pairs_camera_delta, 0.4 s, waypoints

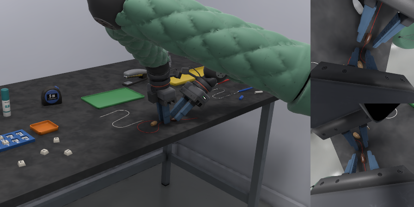R 71 40 1412, -68 74 -1, -39 -35 85, 31. L 31 51 1398, 12 89 44, 52 33 -79, 21. Camera 573, 4 -93 -36

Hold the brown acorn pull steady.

R: position x=+0 y=+5 z=+2 rotation rx=+0.0 ry=+0.0 rz=+0.0 | L: position x=+1 y=+5 z=+2 rotation rx=+0.1 ry=+0.0 rz=+0.0
